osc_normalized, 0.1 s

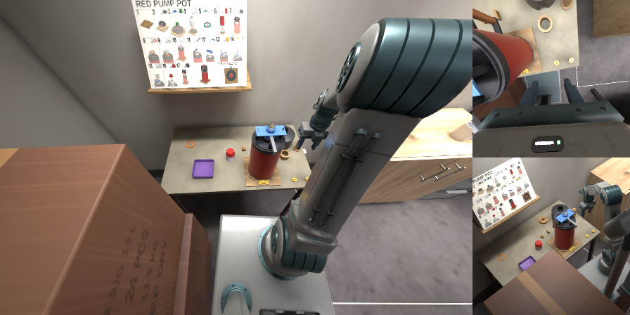R 448 -136 982, 0 0 -100, -1 -100 0, 52. Base. Head 2 54. Camera -4 153 1512, 58 2 -81, 4 -100 0

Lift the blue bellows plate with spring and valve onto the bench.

[0.002, 0.073, 0.121, -0.001, -0.002, 0.057, 0.06, 0.000, 0.000, 0.000, 0.000, 0.000]
